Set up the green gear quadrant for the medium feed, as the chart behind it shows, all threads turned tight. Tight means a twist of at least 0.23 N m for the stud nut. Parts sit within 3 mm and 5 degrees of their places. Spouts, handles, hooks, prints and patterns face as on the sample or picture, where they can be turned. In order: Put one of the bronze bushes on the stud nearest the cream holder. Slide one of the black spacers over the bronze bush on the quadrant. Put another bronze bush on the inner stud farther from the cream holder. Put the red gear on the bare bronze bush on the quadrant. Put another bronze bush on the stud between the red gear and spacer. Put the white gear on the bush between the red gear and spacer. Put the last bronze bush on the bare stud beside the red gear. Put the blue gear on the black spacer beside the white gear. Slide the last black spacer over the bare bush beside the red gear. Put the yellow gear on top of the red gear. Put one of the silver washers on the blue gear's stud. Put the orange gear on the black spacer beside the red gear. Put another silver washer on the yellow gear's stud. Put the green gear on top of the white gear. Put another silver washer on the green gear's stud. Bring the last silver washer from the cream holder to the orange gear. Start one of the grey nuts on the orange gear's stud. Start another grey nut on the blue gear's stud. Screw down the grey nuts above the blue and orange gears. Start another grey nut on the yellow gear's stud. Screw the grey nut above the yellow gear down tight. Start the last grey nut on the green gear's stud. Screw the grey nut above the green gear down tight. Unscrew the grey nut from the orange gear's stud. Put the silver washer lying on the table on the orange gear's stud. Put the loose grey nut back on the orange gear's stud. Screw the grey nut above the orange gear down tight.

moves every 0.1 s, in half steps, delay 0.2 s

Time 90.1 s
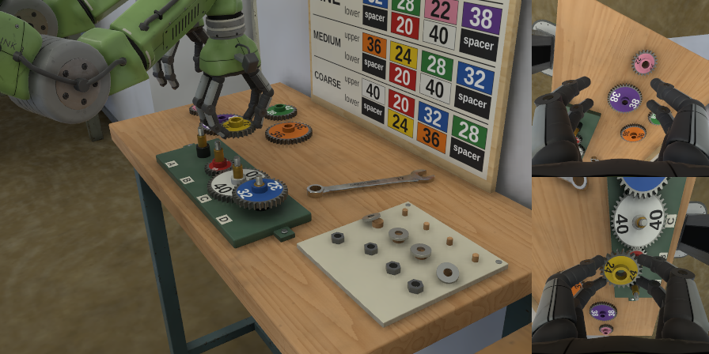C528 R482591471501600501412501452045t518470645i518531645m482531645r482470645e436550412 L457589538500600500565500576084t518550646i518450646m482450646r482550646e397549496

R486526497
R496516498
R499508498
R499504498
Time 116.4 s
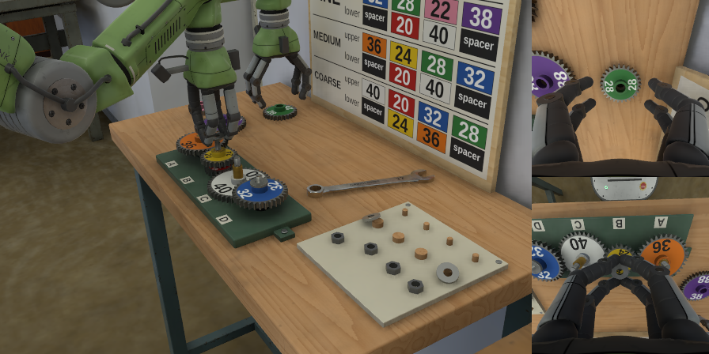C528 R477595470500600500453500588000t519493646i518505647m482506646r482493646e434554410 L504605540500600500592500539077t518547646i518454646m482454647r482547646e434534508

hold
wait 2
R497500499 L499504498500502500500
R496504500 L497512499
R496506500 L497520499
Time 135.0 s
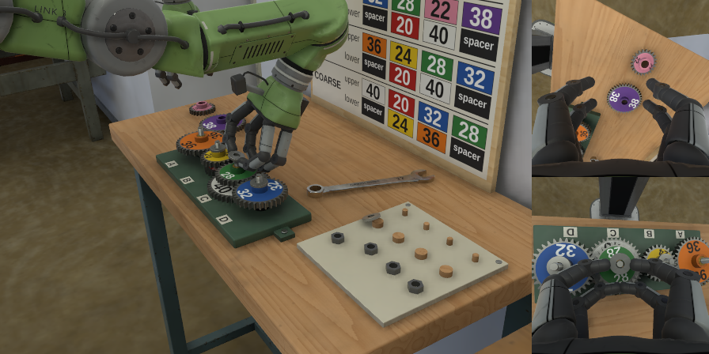C528 R489602455448585493456480588022t519481630i518519631m482505630r482494630e457537418 L458589538500600500565500576072t518544646i518456646m482456646r482544646e396548496

R499500498
hold
R500500496
hold
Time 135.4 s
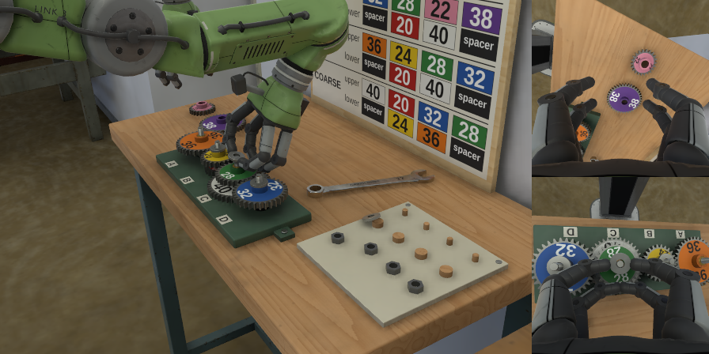C528 R489602455448585493456480588022t519481630i518519631m482505630r482494630e457537418 L458589538500600500565500576072t518544646i518456646m482456646r482544646e396548496

hold
hold
hold
R499502498
hold
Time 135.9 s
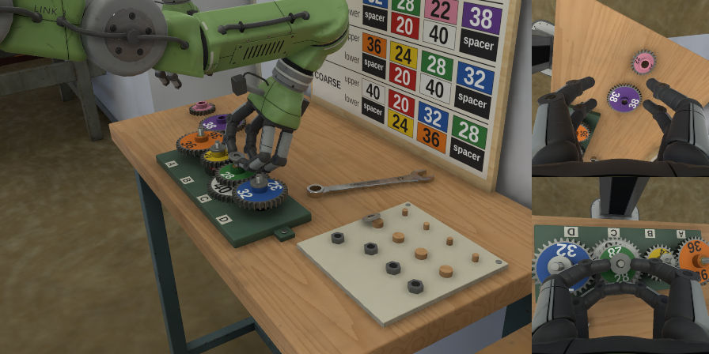C528 R489602455448585493456480588022t519482630i518520631m482505630r482494630e457537418 L458589538500600500565500576072t518544646i518456646m482456646r482544646e396548496

R497504499
hold
hold
hold
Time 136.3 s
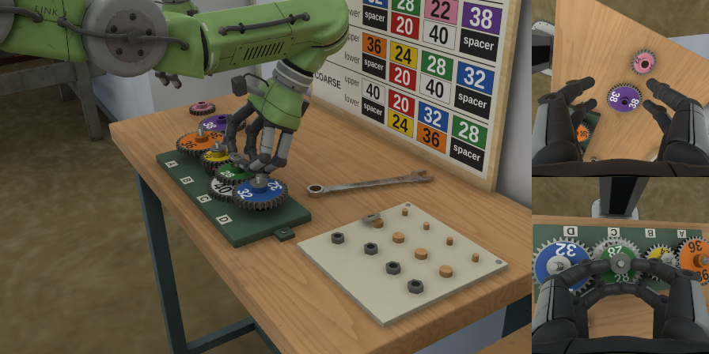C528 R489603455448585493456481588022t519482630i518520631m482505630r482494630e458537418 L458589538500600500565500576072t518544646i518456646m482456646r482544646e396548496

Rt500502500i500497499m500497499r500503499
R498500497500502500500t500499500i500499500m500499500r500501500
R498498497i500501500m500501500r500499500
R500492496499502498500t500498500i500502500m500501500r500498500
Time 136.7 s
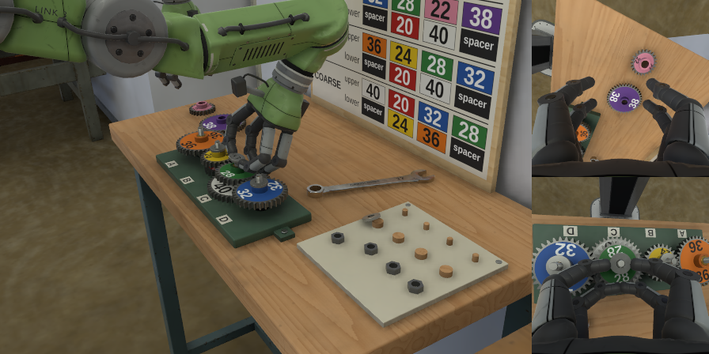C528 R489603455448585493456481588023t519481631i518520631m482506631r482494630e457537418 L458589538500600500565500576072t518544646i518456646m482456646r482544646e396548496

R510474489501510495500t500498500i500502500m500502500r500497500
R523456479503522486500t500497499i500503499m500503499r500496500
R541460466504538476500t500493499i500508499m500512499r500487500
R550476456504550467500t500493501i500508499m500517499r500484500
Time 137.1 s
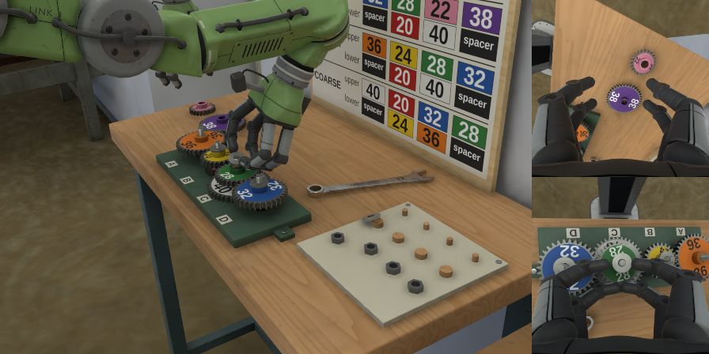C528 R491598454452588498462482591028t519479630i518522631m482508631r482491630e455536415 L458589538500600500565500576072t518544646i518456646m482456646r482544646e396548496

R561490450501560462500t500497501i500505500m500515500r500486501
R566496447496564458500i500500499
R569500447493566457500i500497500
R570500449489566458500
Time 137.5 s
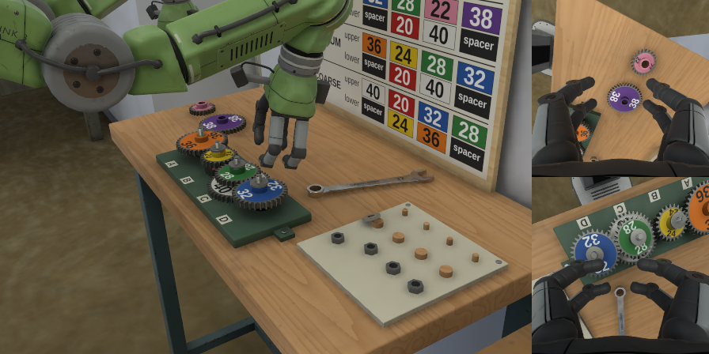C528 R504595444478597512497487599039t519473631i518529631m482524630r482476630e448546406 L458589538500600500565500576072t518544646i518456646m482456646r482544646e396548496

R568506450483568459500
R569510452477568462500
R569514452472566465500i500499500
R570516453469566467500
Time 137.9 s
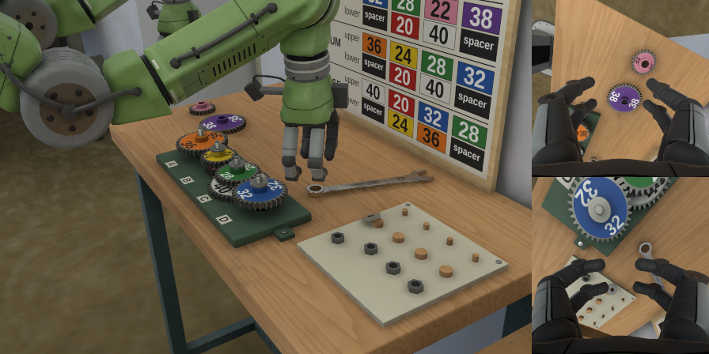C528 R519597433510599504541493591036t519474631i518526631m482525630r482475631e443552403 L458589538500600500565500576072t518544646i518456646m482456646r482544646e397548496

R568518457468562470500
R562518463469556476500
R546516472476542484500
R529516483482526490500
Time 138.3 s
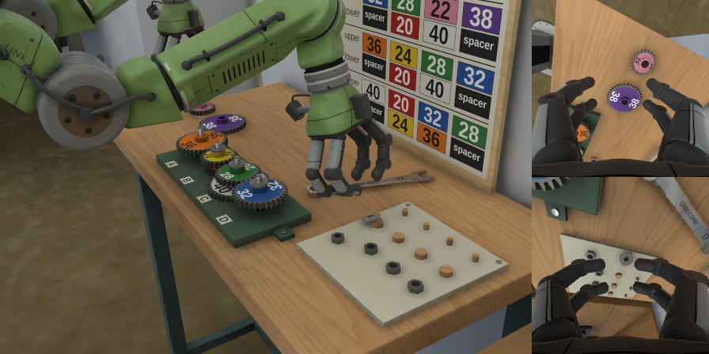C528 R533601423524594475575498566036t519474631i518526631m482525630r482475631e449553407 L458589538500600500565500576072t518544646i518456646m482456646r482544646e397548496

R511516491491512496500
R502514496496504498500
R497512499
R497508499
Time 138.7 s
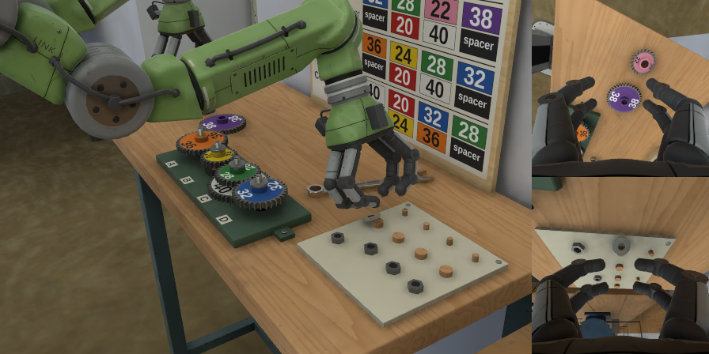C528 R538604421524590464583500556035t519474631i518526631m482525630r482475631e453552409 L458589538500600500565500576072t518544646i518456646m482456646r482544646e396548496

hold
hold
hold
R498504501500506500500
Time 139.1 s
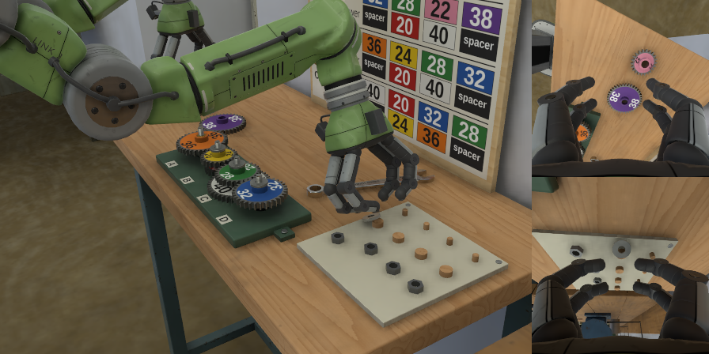C528 R538605421525590464583500556035t519474631i518526631m482525630r482475631e453553409 L458589538500600500565500576072t518544646i518456646m482456646r482544646e396548496

R498510501499510498500
R500516500497510499500
R500520500499508498500
R499522498
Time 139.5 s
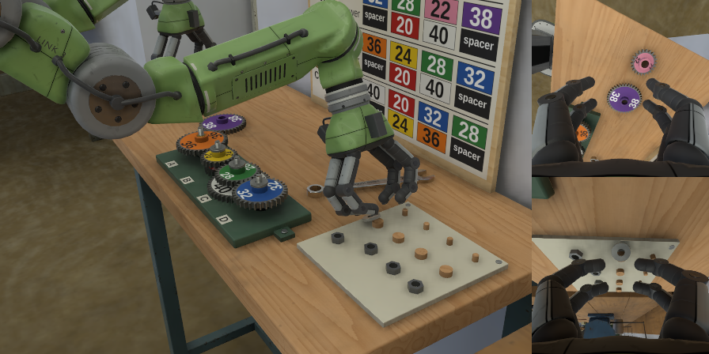C528 R538607421523590462585500552035t519474631i518526631m482525630r482475631e454552410 L458589538500600500565500576072t518544646i518456646m482456646r482544646e396548496

R499518498
R499512498
R497508499
R497504499
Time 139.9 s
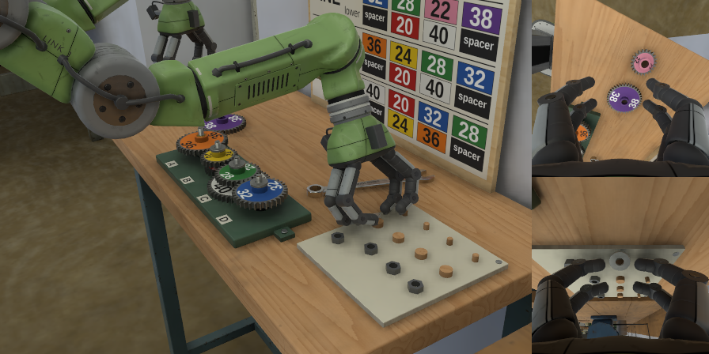C528 R538611421522590462586500550035t519474631i518526631m482525630r482475631e454553410 L458589538500600500565500576072t518544646i518456646m482456646r482544646e396548496

hold
hold
Rt500505500i500495500m500495500r500505500
hold
Rr500505500
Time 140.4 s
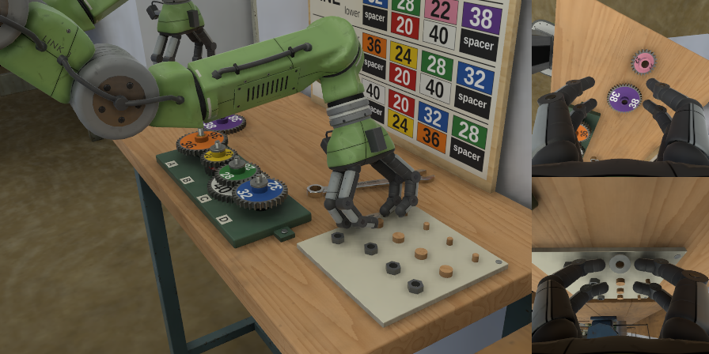C528 R538612421523590462586500550034t519475631i518525630m482525630r482476631e454553410 L458589538500600500565500576072t518544646i518456646m482456646r482544646e396548496

Rt500503500i500495500m500495500r500505500
Ri500495500m500495500r500505500
Rt500502500m500495500r500505500
Rt500497500i500501500m500495500r500505500
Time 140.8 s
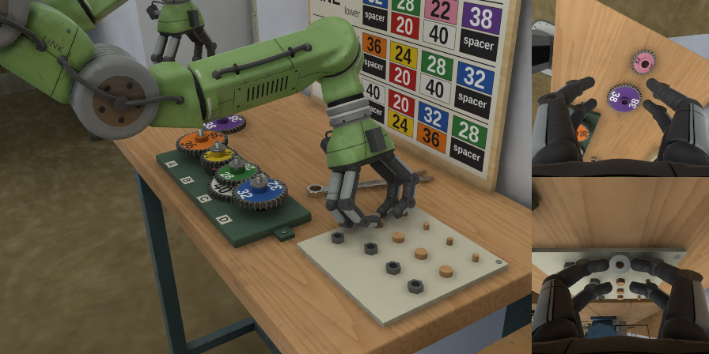C528 R538612421523590462586500550024t519479630i518520630m482518630r482482631e454553410 L458589538500600500565500576072t518544646i518456646m482456646r482544646e396548496

Rm500495500r500505500
Rm500495500r500505500
Rm500495500r500505500
Rm500495500r500505500
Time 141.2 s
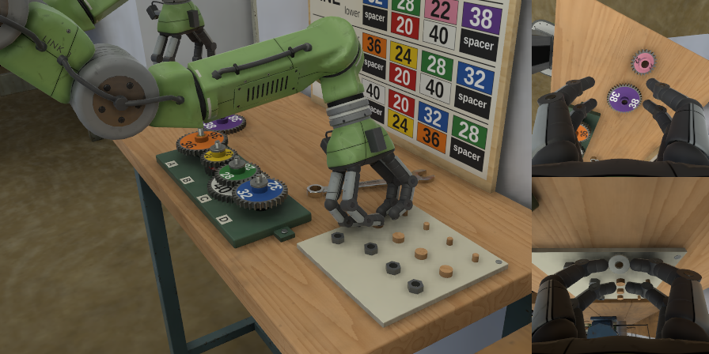C528 R538612421523590462586500550026t519477630i518520630m482513630r482488631e454553410 L458589538500600500565500576072t518544646i518456646m482456646r482544646e396548496

Rm500495500r500505500
Rm500495500r500505500
Rt500503500m500500499r500501499
Rt500506500i500496499m500497498r500503498
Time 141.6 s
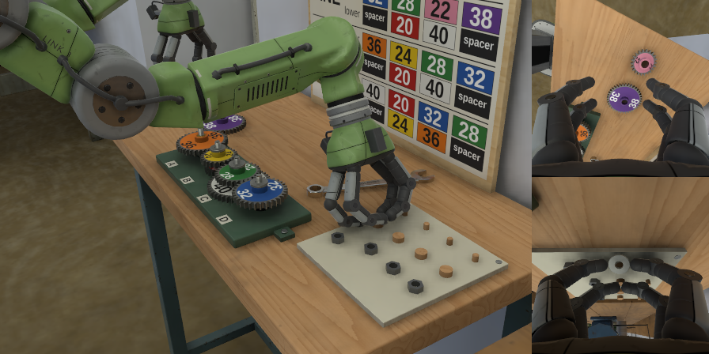C528 R538612421523590462586500550027t519477630i518520630m482507631r482493631e454553410 L458589538500600500565500576072t518544646i518456646m482456646r482544646e396548496

hold
hold
Ri500496499r500503499
hold
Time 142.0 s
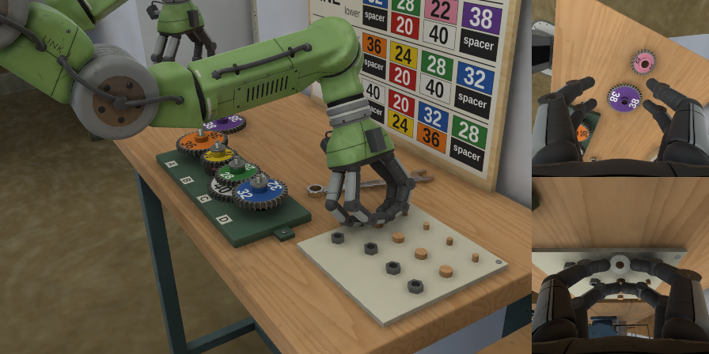C528 R538612421523590462586500550023t519481630i518519630m482507630r482494630e454553410 L458589538500600500565500576072t518544646i518456646m482456646r482544646e396548496

Rt500503499i500495499m500497499
Rt500504499m500496499r500504498
R500498500i500494498m500495498
R497494502500498500500t500504498r500505497
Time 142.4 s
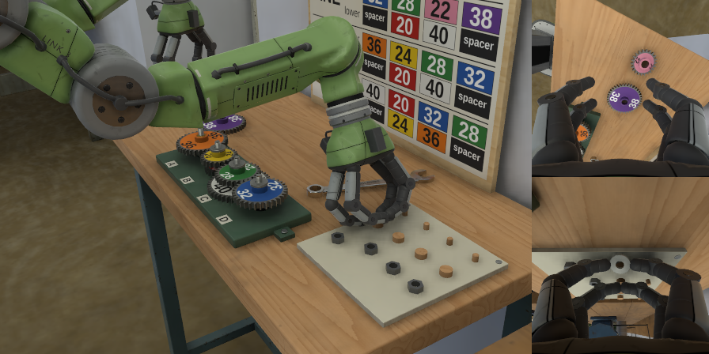C528 R538612421523590462586500550022t519481630i518519630m482507630r482494630e454553410 L458589538500600500565500576072t518544646i518456646m482456646r482544646e397548496

R487482510501492502500
R472470524504482502500m500496498r500504498
R451460546508468505500t500502499i500498500m500498499r500502499
R430456565510454508500
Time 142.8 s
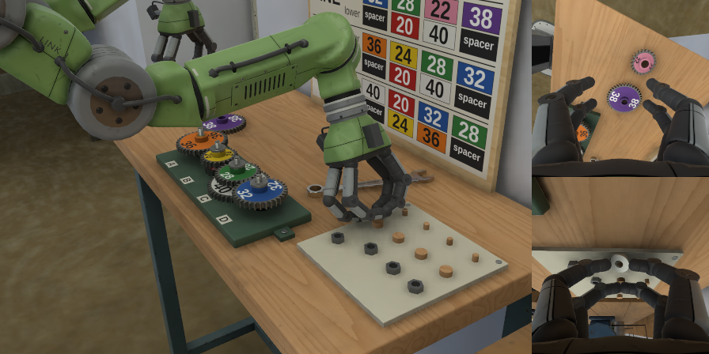C528 R535609424524590464583500556020t519482631i518518630m482506630r482494630e452553410 L458589538500600500565500576072t518544646i518456646m482456646r482544646e396548496

R413454580512444512500
R406454589511440514500t499503498i500497498r500503498
R405460594510438517500t499505498i500494498m500495498r500506498
R406466596510436520500m500494498
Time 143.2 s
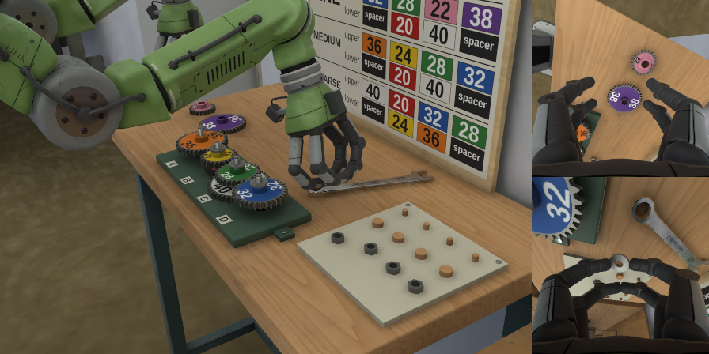C528 R519600440528594481558500582021t519482631i518518631m482506630r482494630e440555407 L457589538500600500565500576072t518544646i518456646m482456646r482544646e396548496

R405478594508436521500i500494498m500494497r500506497
R405488594505436520500t501505498r500506497
R405496594503436521500
R404498597501434521500
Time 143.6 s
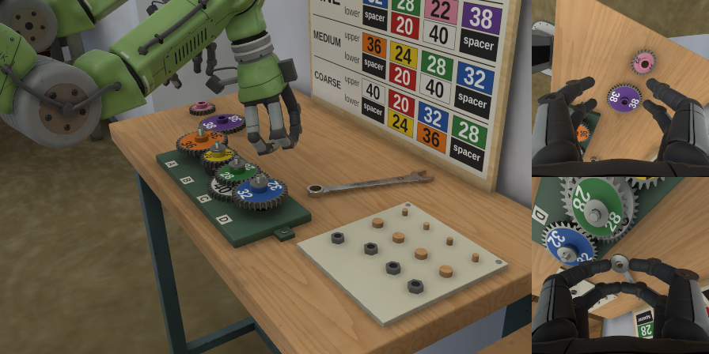C528 R500595460520598496517500599020t518482631i518518630m482506631r482494631e436553408 L458589538500600500565500576072t518544646i518456646m482456646r482544646e397548496

R406500596499436522500
R410502591498440520500
R422506577496448516500
R438508560497458514500
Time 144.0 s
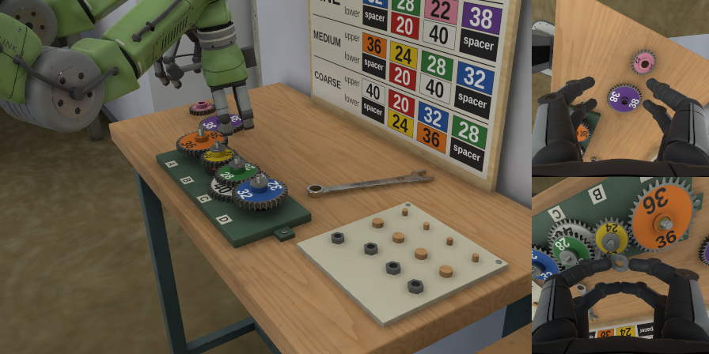C528 R481595479507600501472501596020t519482631i518518630m482506630r482494631e436551416 L458589538500600500565500576072t518544646i518456646m482456646r482544646e397548496

R462508537498474508500
R481506519500488504500
R493504504501496502500i500496499m500496498r500504498
Rt499504497
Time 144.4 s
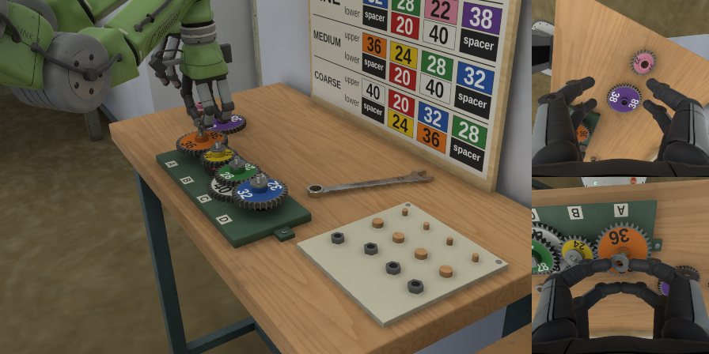C528 R473597489501600499453501588020t519482631i518518630m482506630r482494631e437549422 L458589538500600500565500576072t518544646i518456646m482456646r482544646e397548496

R501502497i500497499
R501502497
R499502498i500496499
R499502498
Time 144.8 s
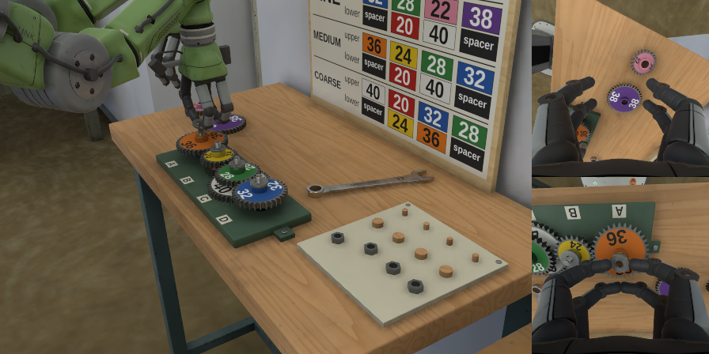C528 R472598489500600500453500588020t518482631i518518631m482506631r482494631e437549422 L458589538500600500565500576072t518544646i518456646m482456646r482544646e397548496

hold
hold
hold
R497500499472500484500
R496498500448500468500
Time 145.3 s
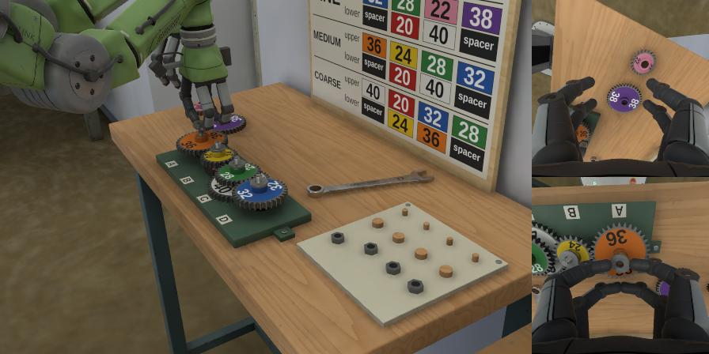C528 R472598489500600500453500588020t518482631i518519631m482506631r482494631e437550422 L458589538500600500565500576072t518544646i518456646m482456646r482544646e397548496

R495494503457500472500
R497496502
R499502498
R500506496
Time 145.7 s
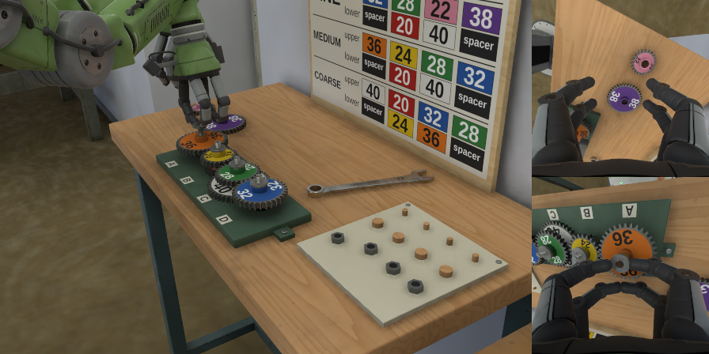C528 R473598488515596475455529584020t518482631i518519631m482506631r482494631e436544432 L458589538500600500565500576072t518544646i518456646m482456646r482544646e397548496

R500508493
R500506496500500500500
R499504498
hold
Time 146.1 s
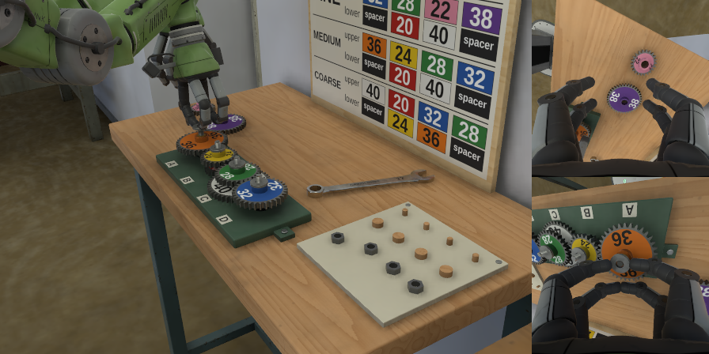C528 R473599488515596475455529584020t518483631i518519631m482506631r482494631e436545432 L458589538500600500565500576072t518544646i518456646m482456646r482544646e397548496

hold
hold
hold
hold
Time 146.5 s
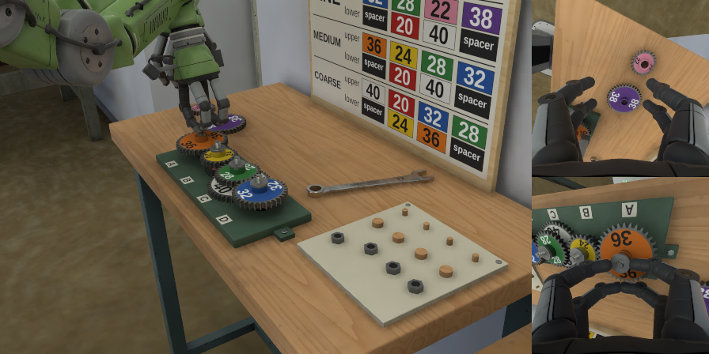C528 R472600488515595474455530584020t518482631i518519631m482506631r482494631e436545432 L458589538500600500565500576072t518544646i518456646m482456646r482544646e397548496

Ri499495498
Ri499495498
Ri499495498
Rt501503498i499495498
R500498496i499495498
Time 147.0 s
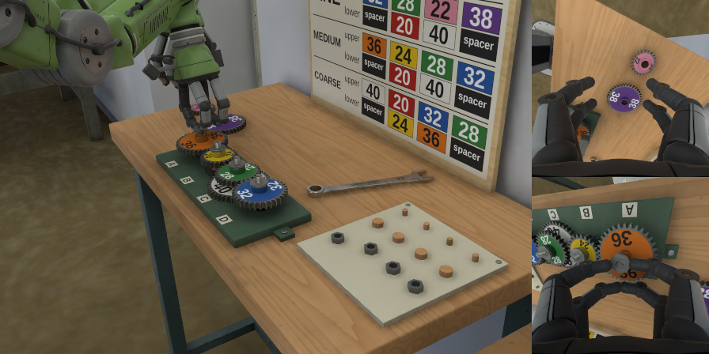C528 R472600488515596475455530584020t518482631i518519631m482506631r482494631e436545432 L458589538500600500565500576072t518544646i518456646m482456646r482544646e397548496

Ri499495498
R500500496i498495499
R498504497i499495499
R498508497i499495499
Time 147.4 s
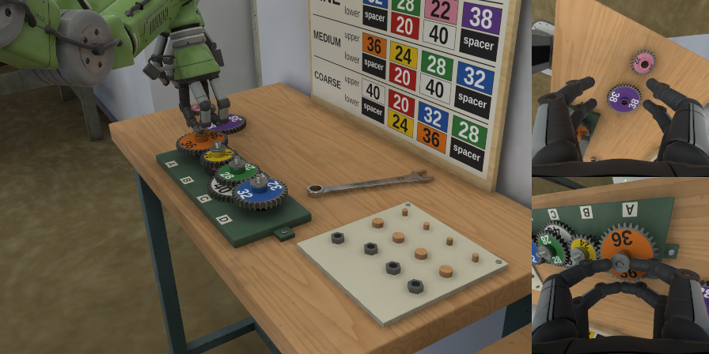C528 R473600488515595475455530584020t519482631i518519631m482506631r482494631e436545432 L458589538500600500565500576072t518544646i518456646m482456646r482544646e397548496

R498510497i499495498
R501510497i499495498
Ri499496499
R500504496t499504498i499496500
